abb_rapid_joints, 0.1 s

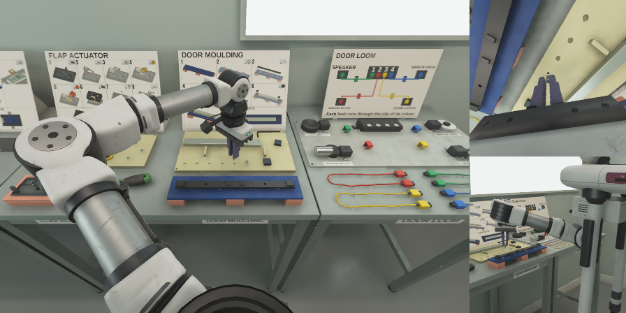R joints -53 106 91 102 74 86 -4, 740 6 52, -1 0 -100, 71 71 -1, 9. Torso joints 586. Base. Head 0 44. Camera 252 0 508, 72 0 -69, 0 -100 0
MoveAbsJ [-52.7,106.2,90.9,102.1,74.0,85.9,-3.7], vmax, fine, tool0;
g_MoveTo 8.7;
Set_torso [586.3];
Set_base [0.0,0.0,0.0];
Set_head [0.3,44.0];

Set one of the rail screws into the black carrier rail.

MoveAbsJ [-56.3,109.1,88.1,104.5,70.7,87.5,-8.9], vmax, fine, tool0;
g_MoveTo 0.0;
Set_base [-0.2,0.2,0.0];
